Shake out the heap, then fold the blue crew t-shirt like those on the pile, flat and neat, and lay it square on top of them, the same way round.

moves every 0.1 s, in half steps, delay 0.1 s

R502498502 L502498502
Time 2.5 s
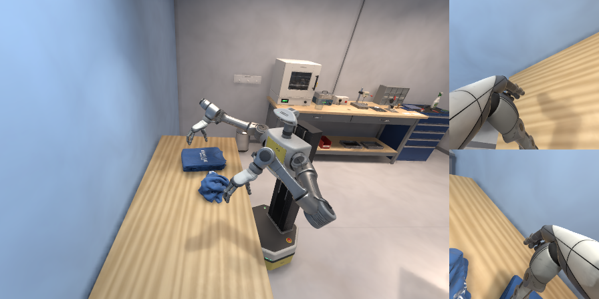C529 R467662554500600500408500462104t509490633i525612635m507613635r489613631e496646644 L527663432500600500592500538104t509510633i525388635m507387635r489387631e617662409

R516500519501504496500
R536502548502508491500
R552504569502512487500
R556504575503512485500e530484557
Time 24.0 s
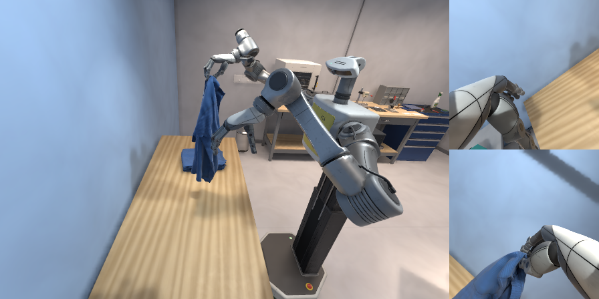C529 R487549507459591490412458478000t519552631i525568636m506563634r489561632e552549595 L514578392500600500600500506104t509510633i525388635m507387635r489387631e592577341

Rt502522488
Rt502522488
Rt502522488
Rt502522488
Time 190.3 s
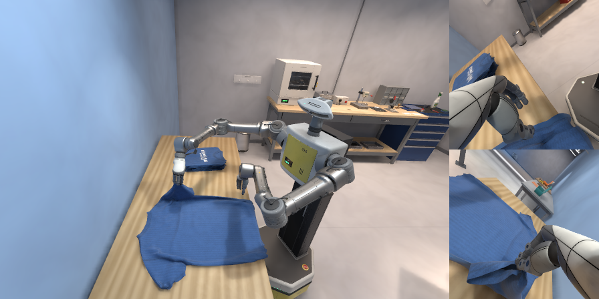C529 R448695484488599499507500400000t518546635i526551635m507557637r489552631e505641577 L545721507501598482507482402044t514479634i524419635m506420635r489419631e565660407

R507486474t504534483 L497496505
Rt504534483
Rt504534483 L504498499500500500500
R502498500t504534483 L504498499
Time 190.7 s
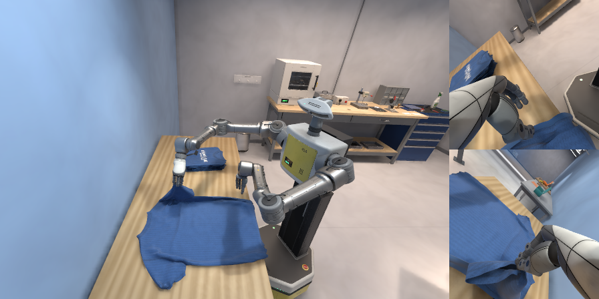C529 R448693481486599499507500400000t518546635i526551635m507557637r489552631e504641576 L545721508502598479506479402044t514479634i524419635m506420635r489419631e564659409

Rt504534483
Rt504534483
Rt504534483
Rt504534483
Rt504534483
Rt504534483
Rt504534483
Rt504534483 L495502497496500501500
Rt504534483 L480512492488500500500
Rt504534483 L469520486482500500500
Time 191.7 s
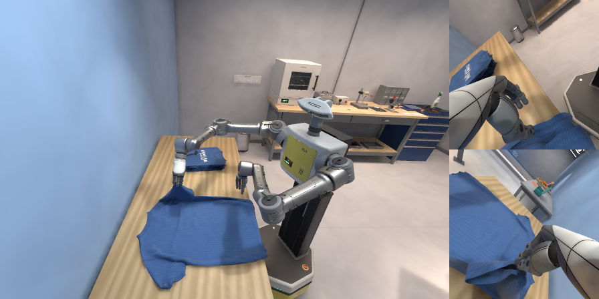C529 R448693481486599499507500400000t518546635i526551635m507557637r489552631e504641576 L544722507501597477507477403044t514479634i524419635m506420635r489419631e563657410

Rt504534483 L464524483479500498500
Rt504534483 L464524483479500498500
Rt504534483 L464522483480500500500
Rt504534483 L471520485484500501500
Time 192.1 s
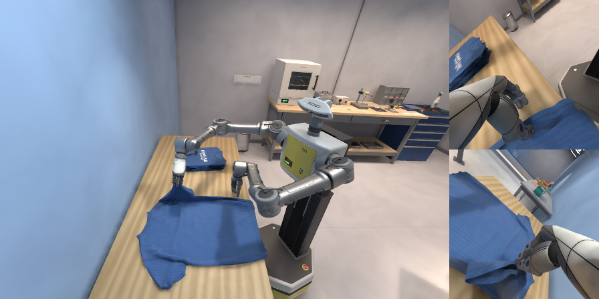C529 R448693481486599499507500400000t518546635i526551635m507557637r489552631e504641576 L537726504503594465506465407044t514479634i524419635m506420635r489419631e560655415

Rt504534483 L484518491
Rt504534483 L499516496498500500500
Rt504534483 L504516497
Rt504534483 L505512493
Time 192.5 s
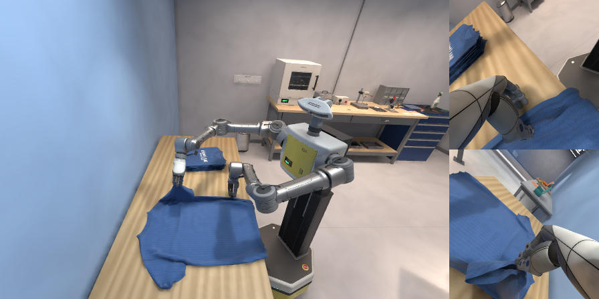C529 R448693481486599499507500400000t518546635i526551635m507557637r489552631e504641576 L532730501503591458506458409044t514479634i524419635m506420635r489419631e559654419

Rt504534483 L510506488
Rt504534483 L515500481
Rt504534483 L516498478
Rt504534483 L518498480
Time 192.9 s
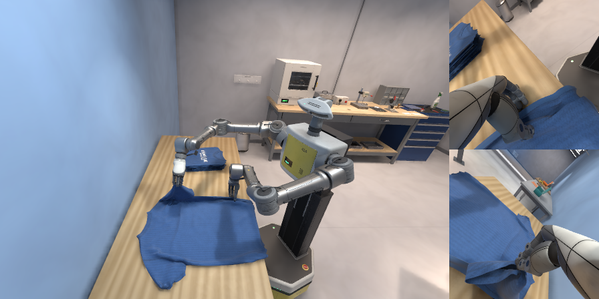C529 R448693481486599499507500400000t518546635i526551635m507557637r489552631e504641576 L534732499503591458506458409044t514479634i524419635m506420635r489419631e560656416

Rt504534483 L517498480
Rt504534483 L519498484
Rt504534483 L524498489
Rt504534483 L529498494
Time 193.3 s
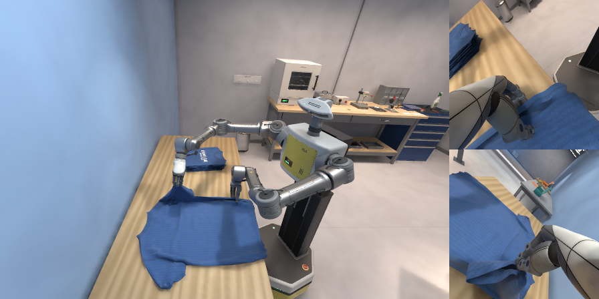C529 R448693481486599499507500400000t518546635i526551635m507557637r489552631e504641576 L538732495503591458506458409044t514479634i524419635m506420635r489419631e562656412

Rt504534483 L532498498
Rt504534483 L532498498
Rt504534483 L534498497
Rt504534483 L532498498
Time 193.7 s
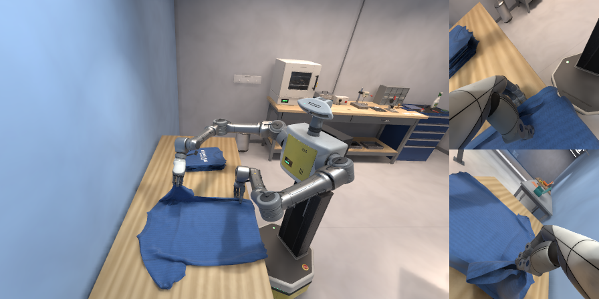C529 R448693481486599499507500400000t518546635i526551635m507557637r489552631e504641576 L544732495503591458506458409044t514479634i524419635m506420635r489419631e563657410

Rt504534483 L532498498
Rt504534483 L528498499
Rt504534483 L516498499
Rt504534483
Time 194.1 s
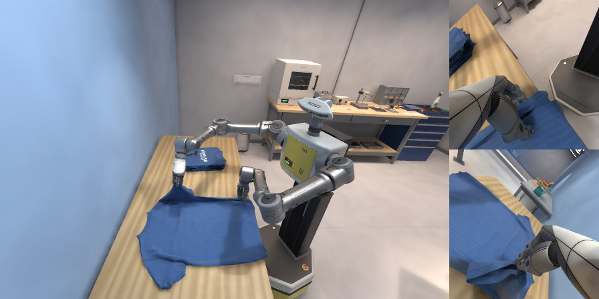C529 R448693481486599499507500400000t518546635i526551635m507557637r489552631e504641576 L549732494503591458506458409044t514479634i524419635m506420635r489419631e564658408

Rt504534483
Rt504534483
Rt504534483 Lt500498500i500502500m500502500r500503500
Rt504534483 L504498501t501496500i500504500m500504500r500505500
Rt504534483 Lm500504500r500505500
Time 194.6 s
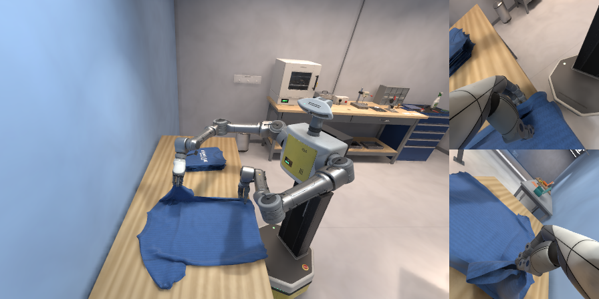C529 R448693481486599499507500400000t518546635i526551635m507557637r489552631e504641576 L549732494503591458506458409040t514478634i524421635m506422635r489422631e563658409

Rt504534483 L506498501t501497500i500503500m500504500r500505500
Rt504534483 L506498501t500497500i500504500m500504500r500505500
Rt504534483 L507498503t500497500m500504500r500505500
Rt504534483 Lt500497500i500503500m500504500r500505500
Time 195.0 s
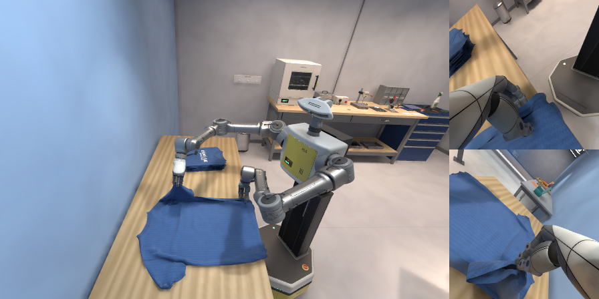C529 R448693481486599499507500400000t518546635i526551635m507557637r489552631e504641576 L550732495503591458506458409031t515474634i524426635m506427635r489428631e563658409

Rt504534483 L505498503t500497500i500503500m500504500r500505500
Rt504534483 Lt500497500i500503500m500504500r500505500
Rt504534483 L503498504t501497500i500503500m500504500r500505500
Rt504534483 Lt501496500i501503500m500504500r500505500
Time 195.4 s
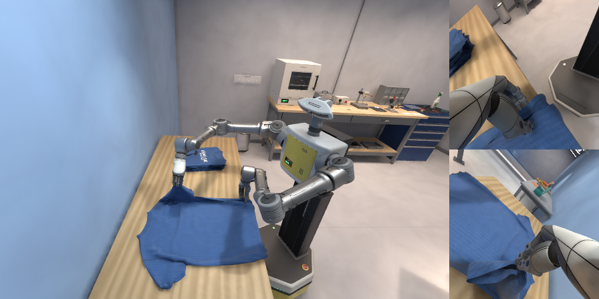C529 R448693481486599499507500400000t518546635i526551635m507557637r489552631e504641576 L550732496503591458506458409023t515470634i524430635m506432635r489435631e563658409

Rt504534483 L502496502i501503500m500504500r500505500
Rt504534483 L502496502t501497500i500504500m500504500r500505500
Rt504534483 L505496503t501497500i500504500m500504500r500505500
Rt504534483 L505498503t501497500i500504500m501504500r500506500
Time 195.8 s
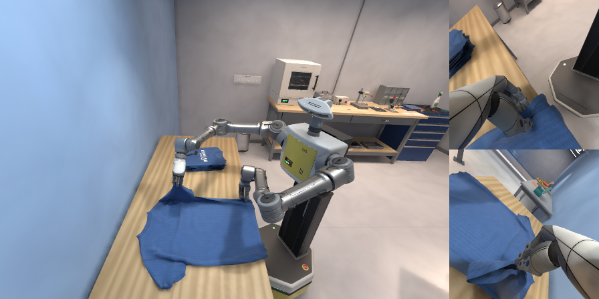C529 R448693481486599499507500400000t518546635i526551635m507557637r489552631e504641576 L550731496503591458506458409014t516466634i525434635m506437635r489441632e563658410

Rt504534483 L503498504t501496500i500504500m501504500r500506500
Rt504534483 L502498502i500504500m500505500r500506500
Rt504534483 Lt501496500i500504500m500505500
Rt504534483 Li500504500m500505500
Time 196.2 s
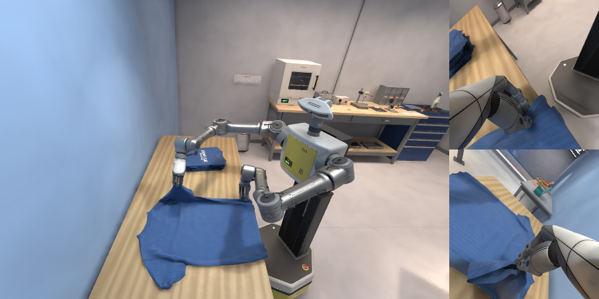C529 R448693481486599499507500400000t518546635i526551635m507557637r489552631e504641576 L551731497503591458506458409005t516462634i525439635m507443635r489448632e563658410

Rt504534483 Lt501497500i500504500m500505500
Rt504534483 Lt501496501i500505500m500504500
Rt504534483 Li500505500m500503500
Rt504534483 Lt501494500i500505499
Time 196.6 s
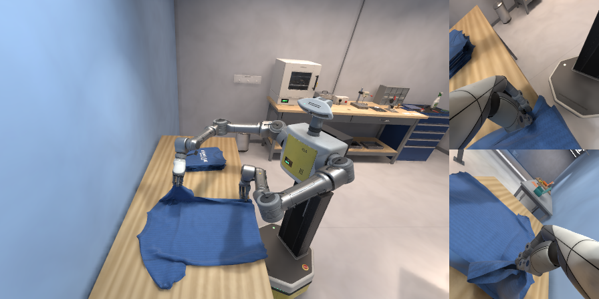C529 R448693481486599499507500400000t518546635i526551635m507557637r489552631e504641576 L551731497503591458506458409000t517461635i526444636m507446637r489449632e563658410

Rt504534483 Lt501492499i499506499
Rt504534483 Lt501492498i499503499m499504498
Rt504534483 L502492502t502480493i497510497m499508496
Rt504534483 L503480505t504468486i495517493m499511494
